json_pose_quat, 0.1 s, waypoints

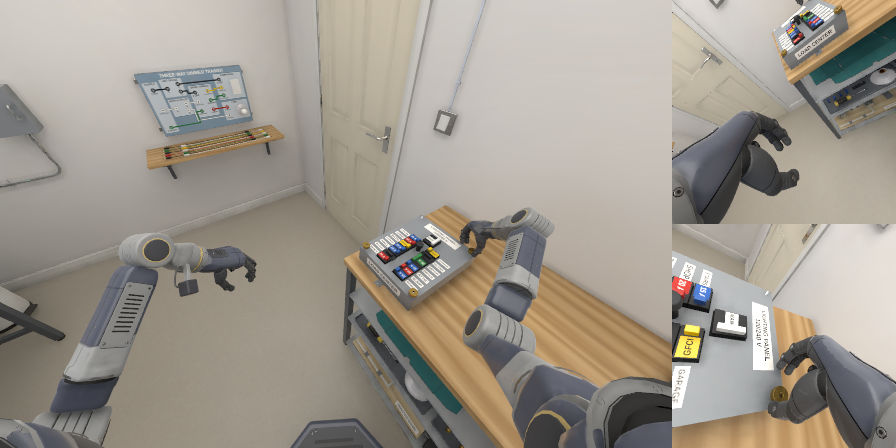R 608 -492 85, 0 0 -100, 100 -1 0, 44, tips 12 12 125, 24 72 125, 7 72 125, -10 41 66, -21 39 59. L 470 240 138, 0 0 -100, -62 78 0, 35, tips 15 -22 125, 24 -72 125, 6 -72 125, -10 -41 65, -21 -39 59. Base. Head -3 43. Camera 116 -5 672, 73 -4 -68, -5 -100 0
{"right": {"position": [0.608, -0.492, 0.085], "rotation": [0.001, 0.709, 0.705, 0.000], "gripper": 0.044, "thumb": [0.012, 0.012, 0.125], "index": [0.024, 0.072, 0.125], "middle": [0.007, 0.072, 0.125], "ring": [-0.010, 0.041, 0.066], "little": [-0.021, 0.039, 0.059]}, "left": {"position": [0.470, 0.240, 0.138], "rotation": [0.001, -0.329, 0.944, 0.001], "gripper": 0.035, "thumb": [0.015, -0.022, 0.125], "index": [0.024, -0.072, 0.125], "middle": [0.006, -0.072, 0.125], "ring": [-0.010, -0.041, 0.065], "little": [-0.021, -0.039, 0.059]}, "base": [0.000, 0.000, 0.000], "head": [-0.051, 0.749]}

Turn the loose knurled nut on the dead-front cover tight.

{"right": {"position": [0.616, -0.486, 0.084], "rotation": [0.002, 0.712, 0.702, 0.001], "gripper": 0.038, "thumb": [0.018, 0.020, 0.125], "ring": [-0.010, 0.041, 0.065], "little": [-0.021, 0.039, 0.058]}, "left": {"rotation": [0.000, -0.328, 0.945, 0.000], "thumb": [0.015, -0.021, 0.125], "index": [0.024, -0.073, 0.125], "middle": [0.007, -0.072, 0.126]}, "base": [0.000, 0.000, 0.001]}
